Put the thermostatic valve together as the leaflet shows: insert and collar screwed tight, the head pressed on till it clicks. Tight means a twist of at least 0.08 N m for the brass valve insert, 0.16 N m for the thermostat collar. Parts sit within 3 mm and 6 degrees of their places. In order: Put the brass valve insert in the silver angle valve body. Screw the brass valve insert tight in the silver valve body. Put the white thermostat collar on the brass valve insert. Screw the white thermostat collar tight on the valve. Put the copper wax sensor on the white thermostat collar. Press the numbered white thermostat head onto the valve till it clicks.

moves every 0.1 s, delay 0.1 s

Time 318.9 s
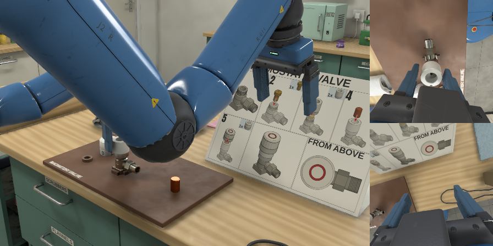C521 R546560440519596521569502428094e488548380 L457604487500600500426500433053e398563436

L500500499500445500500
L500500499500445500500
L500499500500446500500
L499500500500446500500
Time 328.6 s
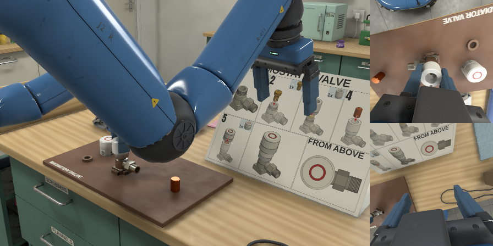C521 R546560440519596521569502428094e488548380 L457605486500600500467499594040e398563436

L500499500500553500500
L500499500500554500500
L500499500500555500500
L500499500500555500500
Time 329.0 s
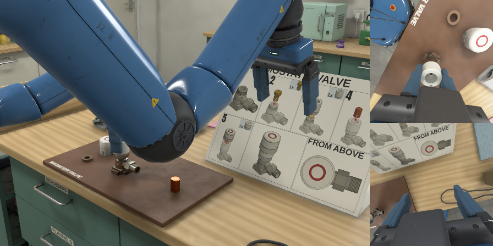C521 R546560440519596521569502428094e488548380 L457605486500600500547500588040e397563436

L500499500500555500500
L500499500500555500500
L500499500500555500500
L500499500500555500500
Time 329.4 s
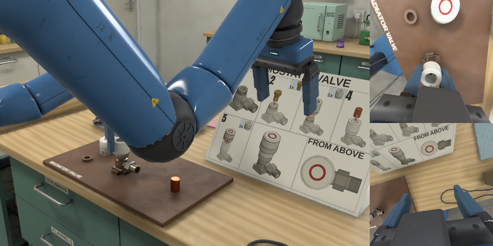C521 R546560440519596521569502428094e488548380 L457605486500600500597500525040e397563436

L500499500500555500500
L500499500500555500500
L500499500500555500500
L500499500501555500500
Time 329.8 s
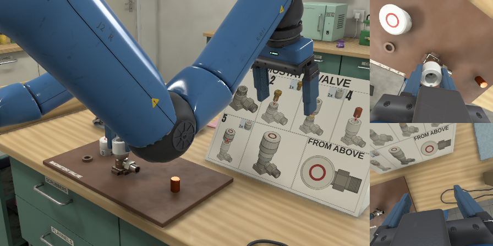C521 R546560440519596521569502428094e488548380 L457605486500600500583499444040e397563436

L500499500501555500500
L500499501501554500500
L500499501500554500500
L500499501501555500500
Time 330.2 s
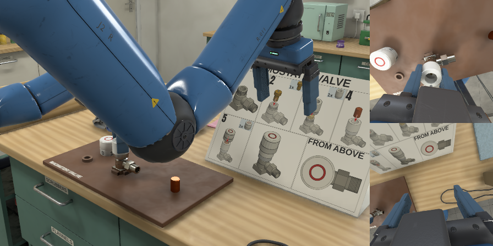C521 R546560440519596521569502428094e488548380 L457605486500600499515499401040e398563436

L500499500501555500500
L500499500501555500500
L500499501501555500500
L500499501500555499500
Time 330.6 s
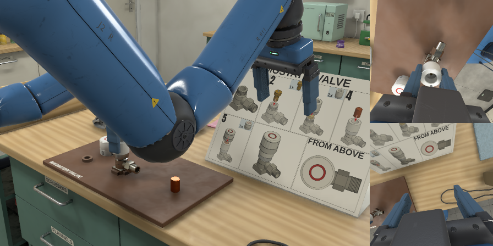C521 R546560440519596521569502428094e488548380 L457605486499600500436499423040e398563436

L500499501500555499500
L500499500501555499500
L500500500501555500500
L500500500501555500500
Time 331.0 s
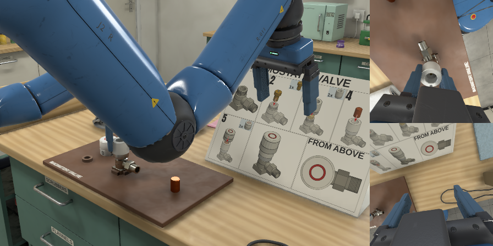C521 R545560440519596521569502428094e488548380 L457605486499600500400499496040e398563436

L500499500500555499500
L500499500500551499515
L500499500500532500513
hold
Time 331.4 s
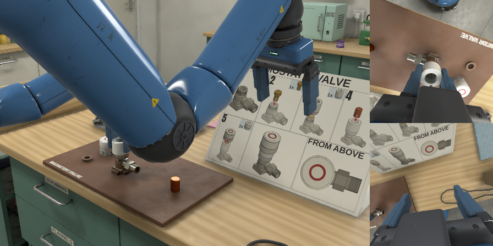C521 R546560440519596520569502428094e488548380 L457605486499600500420500560041e398563436

hold
L500500500500500499500
hold
hold
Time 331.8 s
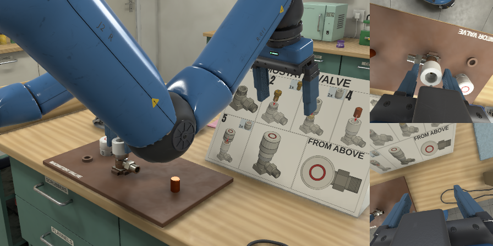C521 R545560440519596521569502428094e488548380 L457605487500600500421500562053e397563436

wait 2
L499500500500477500500
L499500500500453500500
L500500499500445500500
L500500499500446500500
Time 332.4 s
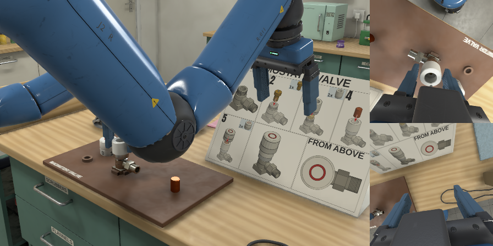C521 R546560440519596521569502428094e488548380 L457605487500600500402500521053e397563436

L500499500500446500500
L500499500500445500500
L500500500500445500500
L500500500500445500500
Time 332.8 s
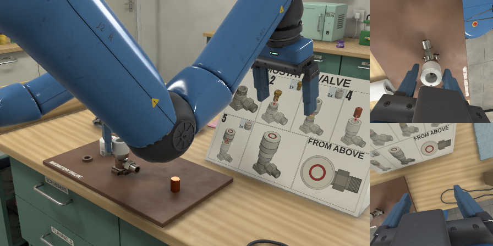C521 R546560440519596521569502428094e488548380 L457605487500600500419500442053e397563436

L500500500500445500500
L500499500500445500500
L500499500500445500500
L500500500500445500500
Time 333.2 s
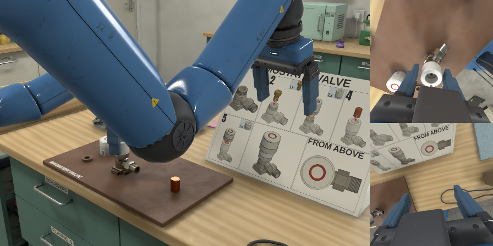C521 R545560440519596521569502428094e488548380 L457605487500600500490500401053e398563436

L499500500500446500500
L500499500500446499500
L500500499500445499500
L499500499500445500500
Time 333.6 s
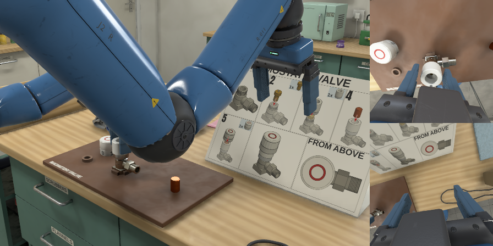C521 R546560440519596521569502428094e488548380 L457605487500600500567500425053e397563436

L500500500500445500500
L500499500500445500500
L500499500500445500500
L500500500500445500500
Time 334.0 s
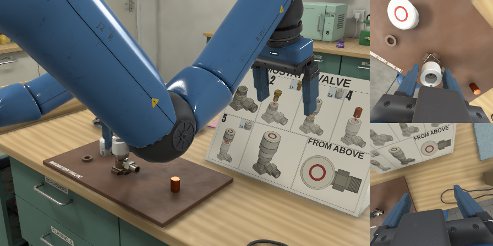C521 R546560440519596521569502428094e488548380 L457605486500600500600500500053e398563436

L500500500500446499500
L500500500500446499500
L499500500500445500500
L500499500500445500500
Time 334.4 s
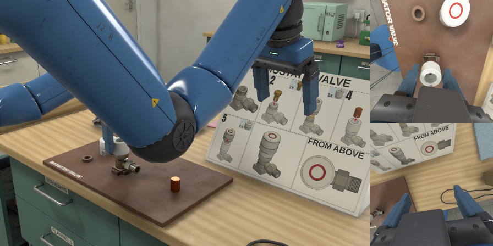C521 R545560440519596521569502428094e488548380 L457605487500600500567500574053e397563436

L500499500500445500500
L500500499500445500500
L500500499500445500500
L500500500500449500460
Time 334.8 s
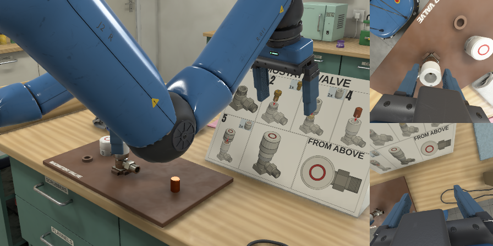C521 R546560440519596521569502428094e488548380 L457605486500600500490500599053e398563436

L500499500500469500460
L500499500500489500460
hold
L499500500500500500460
